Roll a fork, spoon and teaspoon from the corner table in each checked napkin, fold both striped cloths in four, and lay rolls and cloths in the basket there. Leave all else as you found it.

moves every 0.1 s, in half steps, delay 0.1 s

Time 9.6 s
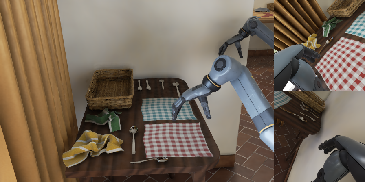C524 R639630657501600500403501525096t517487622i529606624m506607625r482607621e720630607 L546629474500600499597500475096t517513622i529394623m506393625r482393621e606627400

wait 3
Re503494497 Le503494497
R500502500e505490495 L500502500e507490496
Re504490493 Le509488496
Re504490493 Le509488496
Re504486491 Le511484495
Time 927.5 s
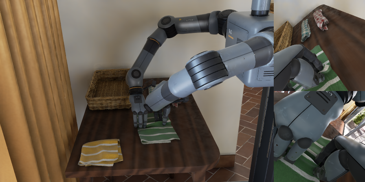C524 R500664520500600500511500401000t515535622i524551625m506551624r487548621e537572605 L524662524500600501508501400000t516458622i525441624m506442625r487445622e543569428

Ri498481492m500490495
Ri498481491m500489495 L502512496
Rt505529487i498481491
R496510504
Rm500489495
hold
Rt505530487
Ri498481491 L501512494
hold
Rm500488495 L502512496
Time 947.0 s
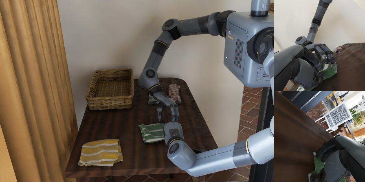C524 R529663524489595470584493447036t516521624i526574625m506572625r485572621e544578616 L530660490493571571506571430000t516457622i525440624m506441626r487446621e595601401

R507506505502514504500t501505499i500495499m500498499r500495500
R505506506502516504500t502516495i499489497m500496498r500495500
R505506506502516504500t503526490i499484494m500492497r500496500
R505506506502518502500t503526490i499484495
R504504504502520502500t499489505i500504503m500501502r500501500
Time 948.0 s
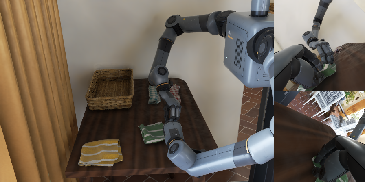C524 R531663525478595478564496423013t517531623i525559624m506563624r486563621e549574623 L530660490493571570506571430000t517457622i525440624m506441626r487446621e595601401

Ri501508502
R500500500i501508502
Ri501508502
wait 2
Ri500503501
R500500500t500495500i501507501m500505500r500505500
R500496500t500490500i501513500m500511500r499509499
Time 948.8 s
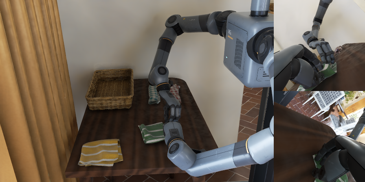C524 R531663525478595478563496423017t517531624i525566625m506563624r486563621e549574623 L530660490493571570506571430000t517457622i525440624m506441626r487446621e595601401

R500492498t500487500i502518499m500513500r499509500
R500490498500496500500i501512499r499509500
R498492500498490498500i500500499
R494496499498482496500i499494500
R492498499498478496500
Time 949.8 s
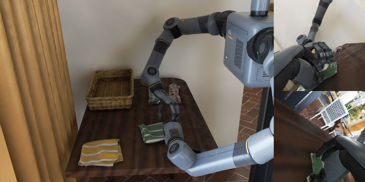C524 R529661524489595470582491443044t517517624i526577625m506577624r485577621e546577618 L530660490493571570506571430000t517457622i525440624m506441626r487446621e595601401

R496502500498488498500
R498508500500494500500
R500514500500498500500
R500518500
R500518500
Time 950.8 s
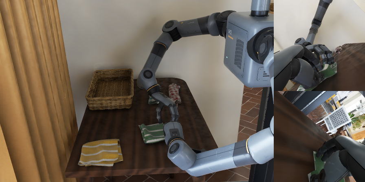C524 R528663524493594468587490451043t515517623i526577625m506577624r485577621e544579615 L530660491493571570506571430000t517457622i525440624m506441626r487446621e595601401

R508512503498516496500t502511500i499487499m500488500r501488500
R512510503497516494500t503512500i499494499m500493500r501494500
R510510503497518494500t504510500i500495500m500495500r500496500
R510510503497520494500t505510498i499494499m500497499r501494500
R513510505497520494500t506521494i499487497m500493498r501493500
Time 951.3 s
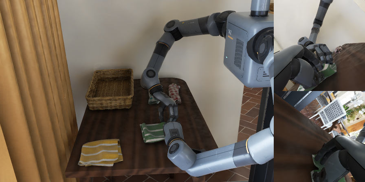C524 R529663524489594468578488439023t512525623i525565624m506565625r486565621e547580620 L530660490493571571506571430000t517457622i525440624m506441626r487446621e595601401

R511510505497522494500t507529490i499482494m500491497r501494500
R509508505498524496500t504521492i499486495
R507506505498524496500t502508497i499492497m500495498r500496500
R507506505498522496500t501501500i500494499m500495499r500496500
R507506505498520498500t501497502i500497500m500496500
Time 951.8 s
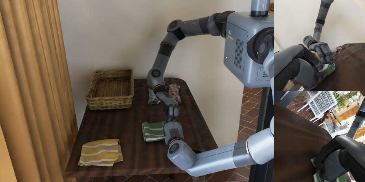C524 R531664525486594468564483425000t517545618i524554622m506559623r487557622e552581625 L530660491493571571506571430000t517457622i525440624m506441626r487446621e595601401

R504506504500514498500t500496503i500498501r500497499
Rt500488504i501510502m500507502r499507500
Rt500489503i501512502m500508502r499507499
R502508502500500500500t500490502i501513502m500506501r499508500
Rt500489503i501509501
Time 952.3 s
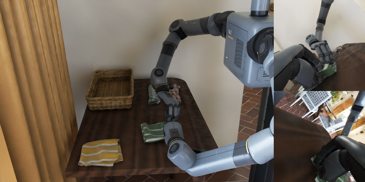C524 R532663525485594468556482419005t517539621i525559624m506561624r486559621e555581627 L530660490493571570506571430000t517457622i525440624m506441626r487446621e595601401

Rt501488503
R498500500500500500500t501487503
Rt501486503i500499500
R498504502t501487503i500496500
Ri500495500
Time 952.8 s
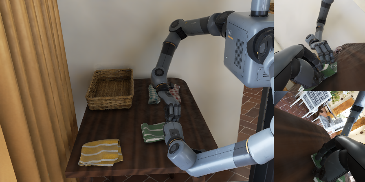C524 R532663525484593468556482419016t517533623i525568625m506563624r486563621e555580627 L530660490493571570506571430000t517457622i525440624m506441626r487446621e595601401

Rt501489502
Rt501488502i500500499m500502500r500502500
R498500502t502482501i501506499m500507500r499508500
R498490502t502475500i501511500m500512500r499510500
R498484502t502477499r499509500
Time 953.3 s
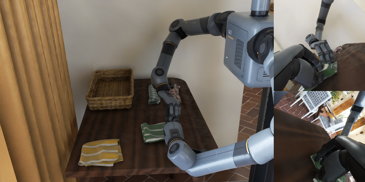C524 R532662525484593468556482419022t517526624i525565624m506565624r486566621e555580627 L530660490493571570506571430000t517457622i525440624m506441626r487446621e595601401

R500478502t500491499
R500474498502504498500t499507500i500502500
R495474494503508494500t499511500r500501500
R487476489505514489500t499509500
R478476482505518487500t499505500
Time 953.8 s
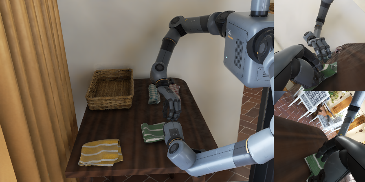C524 R532657525485594470553482417044t517514624i526574625m506575624r485575621e554576628 L530660490493571570506571430000t517457622i525440624m506441626r487446621e595601401

R467474472506520485500
R455474463506520485500
R445474456506520485500
R436474449506520485500
R429474444507522487500
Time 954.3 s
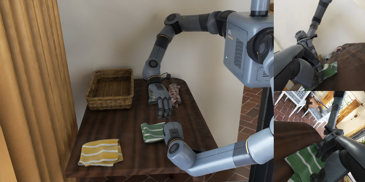C524 R521650517494597477534481408040t517519624i526575625m506575624r485575621e546571620 L530660490493571570506571430000t517457622i525440624m506441626r487446621e595601401

R427474440507522487500
R447480456505514491500
R478492482
R498500498500502500500
R502500504
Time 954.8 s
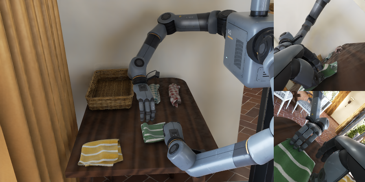C524 R506645505501599483519483403040t517519624i526575625m506575625r485575621e537568606 L530660490493571571506571430000t517457622i525440624m506441626r487446621e595601401

hold
hold
R511508507498488504500t500499500i500501500m500501500r500501500
R522516518497476510500t500495500i500505500m500505500r500505500
R527518521495474511500m500504500
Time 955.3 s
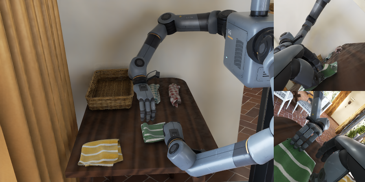C524 R507645506500598483522483404040t517519624i526575625m506575625r485575621e538569607 L530660490493571571506571430000t517457622i525440624m506441626r487446621e595601401

R527516521495474511500
R525518521495472511500
R526518519495472511500
R526518519497474510500
R525518521497474510500
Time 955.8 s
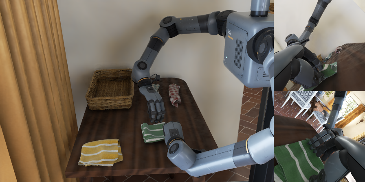C524 R515650511495597477548482414049t516514624i527579625m506579625r484580621e541573612 L530660490493571571506571430000t517457622i525440624m506441626r487446621e595601401

R525516521497474510500
R525518521495474511500
R524518519495474511500
R527518521497474508500
R525516521497472510500
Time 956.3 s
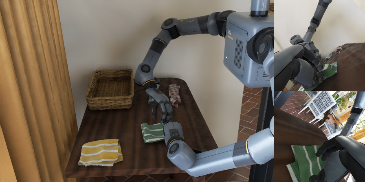C524 R521655517491595471569485429049t516514624i527579625m506579625r484580621e543576615 L530660490493571570506571430000t517457622i525440624m506441626r487446621e595601401

R525518521497472510500
R524518519497474510500
R524516517497476508500
R516508512497484506500
hold
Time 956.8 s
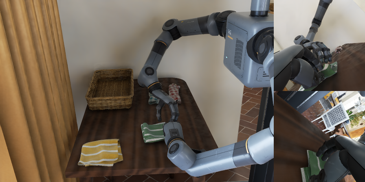C524 R528660522490593466586491449049t516514624i527579625m506579625r484580621e545578617 L530660490493571570506571430000t517457622i525440624m506441626r487446621e595601401

hold
hold
R500508500500500498500 Lt504479490i499513495m500511495
R502514500500498498500 Lt502492496i499507498m500505497r500496500
R504516500500498498500 Lt501507500i500499500m500498498r499492500
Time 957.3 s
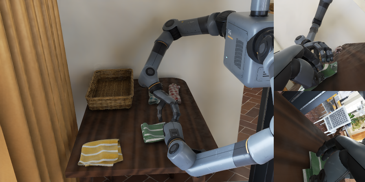C524 R529660522490593465587491452049t516514624i527579625m506579625r484580621e545578617 L530660490493571570506571430000t517457622i525440624m506441626r487446621e595601401

R504514500500496498500 Lt500512502i500497501m500496499r499492499
R504514500500496498500 Lt500513502i500496501m500495500r499494500
R502516502500498498500 Lt500508502
Rt501501500 Lm500499500
R500516500 Lt499500500
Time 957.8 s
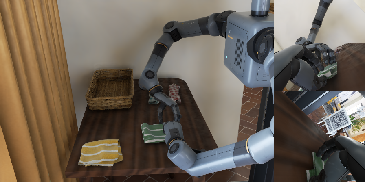C524 R530663523491593464588490454050t515513623i527579625m506579625r484580621e545580616 L530660491493571570506571430017t517470624i525437625m506436625r486437621e595600401

Rt504501500 Lt500499500
Rt504501501
hold
Rt505502501
hold
Rt504504501i500497500m500497500r500497500
R504514500500504496500t502505500i500495500m500495500r500495500
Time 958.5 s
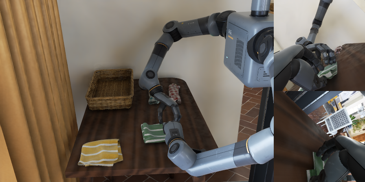C524 R530663523490593464588491454049t515513623i527580625m506579625r484580621e545580616 L530660491493571570506571430017t517470624i525437625m506436625r486437621e595601401

R506514499500508498500m500495500
R508514499500510498500i500495500m500495500r500495500
R510514499500512498500i500495500m500495500r500495500
R510514501502514500500t503506500i500496500
R508514501502512502500i500497500
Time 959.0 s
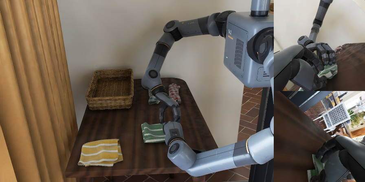C524 R531663522487593465584492446040t514515623i526572624m506571625r485572621e546580618 L530660490493571570506571430017t517470624i525437625m506436625r486437621e595601401

R508514501502512502500t503505500
R506514503502512502500t502505500
R504514504t502501500i500502501r500499500
Rt502511498i500496500m500496499r501494500
R502514504502502500500t503522495i499491498m500493498
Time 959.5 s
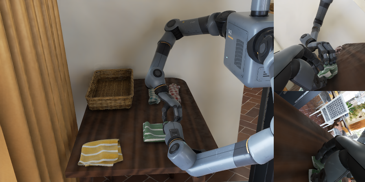C524 R532663522483593468579493439032t515520623i525568624m506570624r485570621e548579620 L530660490493571571506571430017t517470624i525437625m506436625r486437621e595601401

Rt503524494i499489498m500492498r500495500
R498512504t501512497i499492498r500496500
Rt500499501i500497500m500497500r500495500
Rt499493503i500500501m500499501r500495500
R496510504500500502500t499492503i500502502
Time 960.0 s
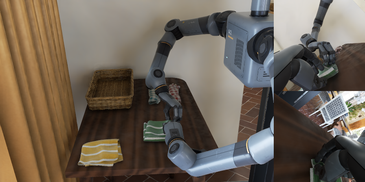C524 R533663522483593468579493439005t518538620i525559622m506561623r486560621e548579620 L530660490493571571506571430017t517470624i525437625m506436625r486437621e595601401

Rt500494502r500497500
R496512502t500495502m500500501
Rr500498500
Rt500497501
R496512502
R496508502t500494501i501506502m500504501r500505500
R496502502t500489501i501512502m500510500r499512500
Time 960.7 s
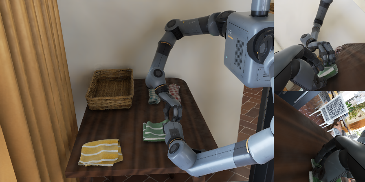C524 R533663522483593468579493439012t517532623i525560623m506561624r487557621e548579621 L530660490493571570506571430017t517470624i525437625m506436625r486437621e595601401

R494498503t500487501i501515502m500513500r499516500
R496496502i501514501m500511500r499511500
R497494512i501510500m500506500r499508500
R497492523
R495490527i500501500
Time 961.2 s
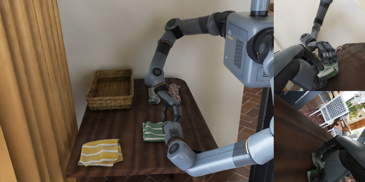C524 R532662525483593468579494439042t517518624i526577625m506576625r485575621e549578622 L530660490493571571506571430017t517470624i525437625m506436625r486437621e595601401

R492486521i500498500
R487474512
R484460502
R482460498502504498500
R481466496502510496500
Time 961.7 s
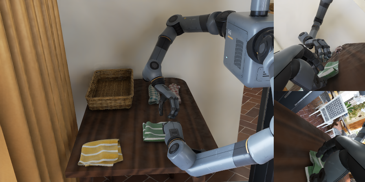C524 R528655528483593468578494438042t517518624i526576625m506576625r485576621e551574625 L530660490493571571506571430017t517470624i525437625m506436625r486437621e595601401

R479474492503518492500
R478480486505524487500e486482487
R478484480504528485500e484484484
R475484475504528485500e484492482
R472486469505528487500
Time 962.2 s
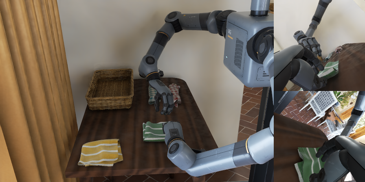C524 R522649525487596475563489423042t517518624i526576625m506576625r485576621e548569623 L530660490493571571506571430017t517470624i525437625m506436625r486437621e595600401

R472486465505528487500
R469488461505528487500
R467490456505528487500
R466492450504528485500
R466494448505528487500
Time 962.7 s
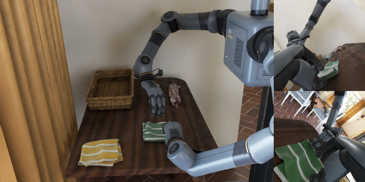C524 R514646514494598483539486409042t517518624i526576625m506576625r485576621e542567615 L530660490493571570506571430017t517470624i525437625m506436625r486437621e595600401

R463494444505528487500
R466496446503526490500
R480498466501516494500
hold
hold
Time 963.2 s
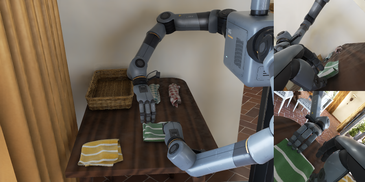C524 R507645502501599487518487403042t517518624i526576625m506576625r485576621e536566603 L530660490493571571506571430017t517470624i525437625m506436625r486437621e595600401

hold
hold
R498502486506502499500t500504500i500497500m500497500r500496500 L498492496488502497500t500503500i500497500m500497500r500497500
R495504474512506501500i500498500m500499500 L497486494475506497500t500508500i501492500m500492500r499492500
R496506468514508500500t501514497i499493499m500496499 L495486494471506497500r499492500
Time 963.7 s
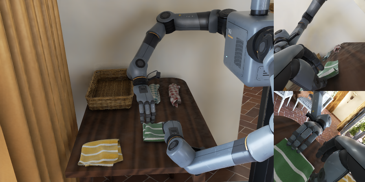C524 R506645501500599489517489402039t517519624i526575625m506575625r485574621e535566602 L529659490495575566506566425020t517471624i525435625m506435624r486435621e594598400

R497510472514510500500t500501500i500499500m500499500 L498490498471506497500
R497514476514510500500t500509498i500494499m500496499 L498494502471504497500
R496516480512510501500t499495501i500501501m500499501 L499496506472500499500
R498518484512508501500 L499498506470500501500
R499520488514508500500 L499498506470500503500
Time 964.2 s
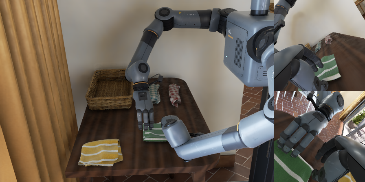C524 R505649494500600502508502400029t517526623i526571625m506571625r485572621e531559589 L529658490498590543504543410032t517478624i526429625m506428625r485428621e588587398

R499522492512508501500 L497498508470500503500
R500528496508506501500 L497498510470500501500
R500538498 L497498512470500501500
R500542500 L498498514472500501500
R500528502 L499498510484500500500
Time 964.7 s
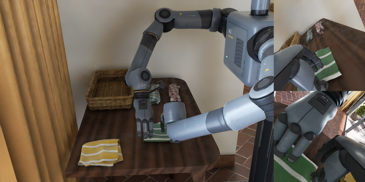C524 R505657493500599510503510401033t517522624i526572625m506572625r485572621e530559580 L528658492496599516503517401032t517478624i526429625m506428625r485428621e578577399

R500510500
hold
hold
hold
hold
